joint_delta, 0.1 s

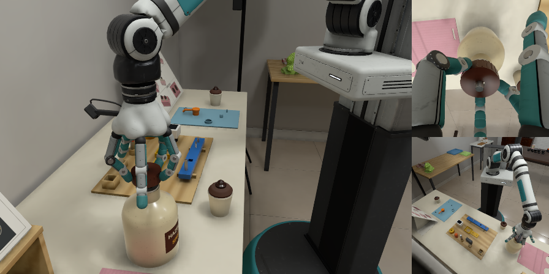R joints -26 54 71 1 55 -167, 654 299 200, 0 1 -100, -98 -22 0, 51, tips 0 -34 146, 95 -31 143, 19 27 146, -20 27 146, -95 -31 143. Torso joints 766. Base. Camera 643 821 519, -18 -88 -43, -98 20 1

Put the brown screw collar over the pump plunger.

R500508502500489500485t500524488i506498496m487481490r513481490l495499496 B500500500
